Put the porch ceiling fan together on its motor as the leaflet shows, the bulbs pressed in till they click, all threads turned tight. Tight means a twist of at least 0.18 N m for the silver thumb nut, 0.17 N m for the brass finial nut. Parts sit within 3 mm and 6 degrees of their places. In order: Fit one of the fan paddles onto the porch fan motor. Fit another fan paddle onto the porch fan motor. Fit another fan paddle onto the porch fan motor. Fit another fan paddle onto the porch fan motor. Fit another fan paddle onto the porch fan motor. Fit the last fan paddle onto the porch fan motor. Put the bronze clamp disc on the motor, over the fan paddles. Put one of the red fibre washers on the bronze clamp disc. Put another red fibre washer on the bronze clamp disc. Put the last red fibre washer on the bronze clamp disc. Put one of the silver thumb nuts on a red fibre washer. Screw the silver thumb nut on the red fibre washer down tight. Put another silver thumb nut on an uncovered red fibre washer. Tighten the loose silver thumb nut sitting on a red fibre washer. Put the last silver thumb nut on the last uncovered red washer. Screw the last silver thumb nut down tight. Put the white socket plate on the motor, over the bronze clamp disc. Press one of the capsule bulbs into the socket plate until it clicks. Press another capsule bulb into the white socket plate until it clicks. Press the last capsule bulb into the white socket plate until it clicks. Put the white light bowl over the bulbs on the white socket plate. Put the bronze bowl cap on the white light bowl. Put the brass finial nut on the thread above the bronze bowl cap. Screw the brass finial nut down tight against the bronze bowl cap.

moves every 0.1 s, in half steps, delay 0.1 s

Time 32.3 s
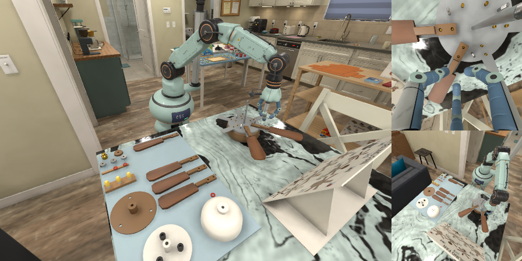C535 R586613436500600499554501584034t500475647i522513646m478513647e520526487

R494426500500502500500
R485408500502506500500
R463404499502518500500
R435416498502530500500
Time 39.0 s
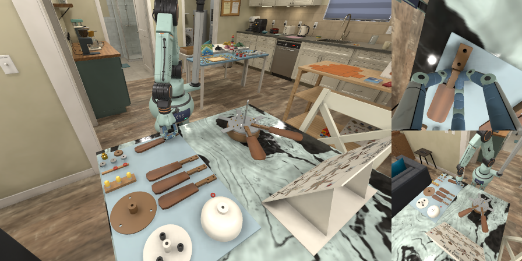C535 R463643434500600500546500411009t500481645i510506642m500507644e468507481

R504462499500496500500
R514434498500490500500
R535416499500474500500
R561414497500454500500
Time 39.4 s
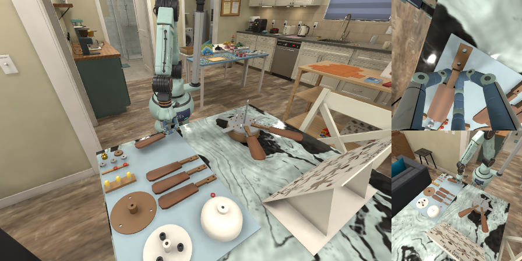C535 R466632434500600500551500414009t500481645i510506642m500507644e469503487

R585422493500438500500
R597432494500430500500
R603438492500424500500
R606442494500420500500
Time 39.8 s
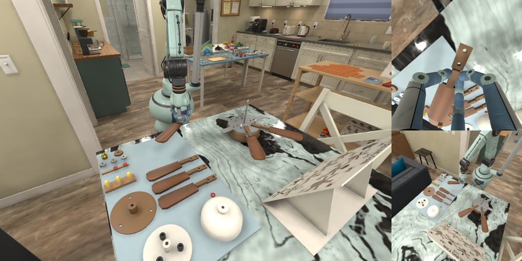C535 R484615432500600500585500448009t500481645i510506642m500507644e474498498

R610446493500418500500
R610450493500420500500
R611450498501420498500
R611448507501418498500t500528484m527478470
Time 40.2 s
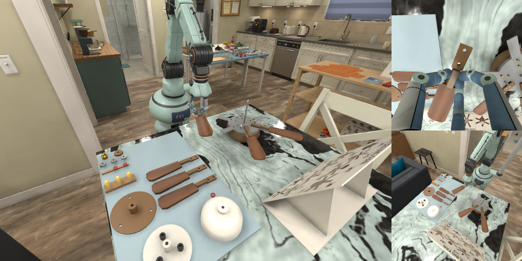C535 R508603431499600500600501507009t500481645i510506642m500507644e479498501

R607448516500420498500
R604450527500424498500
R603454540500424500500
R602458550500426500500
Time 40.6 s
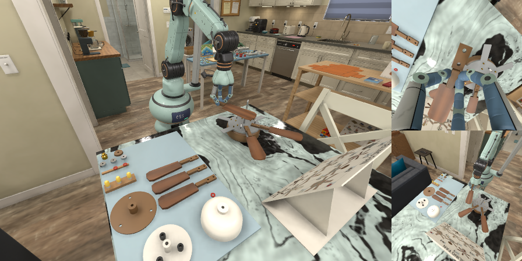C535 R532592435500600500578500563009t500481645i510506642m500507644e485499502

R601468555500426498500
R604478558500424498500
R604490560501424498500
R604498560502424500500
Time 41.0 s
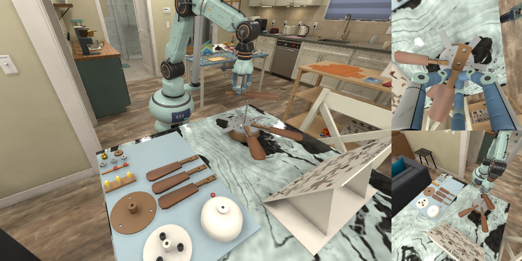C535 R554586447500600499530501595009t500481645i510506642m500507644e492500504

R604510558500424500500
R601528557500426498500
R582556547501440498500
R556586533501460498500
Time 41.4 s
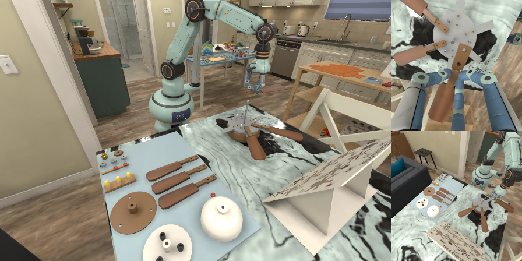C535 R576590460499600500475500597009t500481645i510506642m500507644e504505504

R531602517500478498500m526477469
R514604505500490498500
R504590501
R498570500
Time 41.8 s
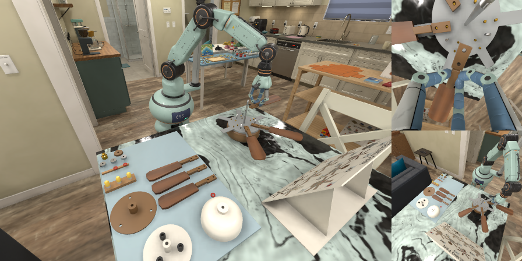C535 R583611463499600500460500591009t500481645i510506642m500507644e513512501

R498542499
R498518499
hold
hold
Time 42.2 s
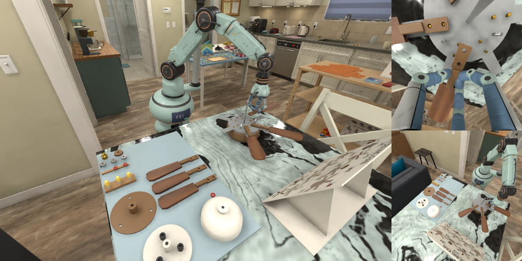C535 R583619463500600500460500592009t500481645i510506642m500507644e516515500

R503508495500502500500
R506516490500504500500
R507522488500506500500
R507524488500508500500
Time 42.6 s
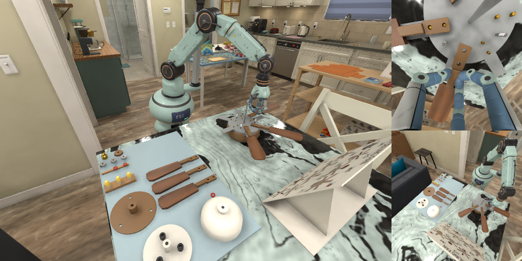C535 R583621462500600500462500592009t500481645i510506642m500507644e517516499

R504520491
R501514496
R500512500
R500512502
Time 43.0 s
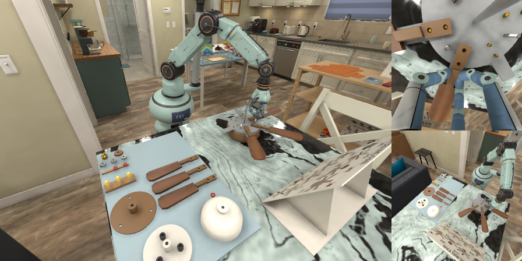C535 R584626460500600500465500594009t500481645i510506642m500507644e519519497

R500512500
R500512500
Rt500527485m526478472
hold
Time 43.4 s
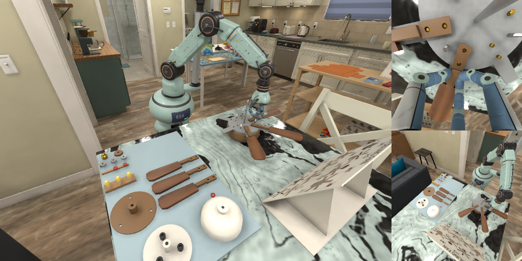C535 R584627461500600500465500594009t500481645i510506642m500507644e520520497

hold
Rt500514493i486492491m515488487
R500502500500496500500t500499500i499500500m501500500
Rt500498500i502501500m498501500
R500502500502496500500t500496500i503502500m497501500
R498500500502494500500t500494500i505503501m488504500
